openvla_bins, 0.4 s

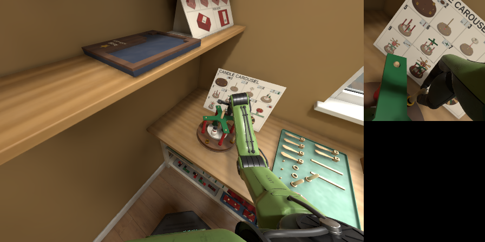R 296 -36 762, 1 67 74, 46 -66 59, 3, tips 15 33 124, 16 58 126, 6 44 68, -10 41 61. Base. Camera 642, 0 -68 -73

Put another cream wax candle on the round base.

127 131 130 130 128 127 0 128 128 128 128 128 128 128 128 128 128 128 128 128 128 128
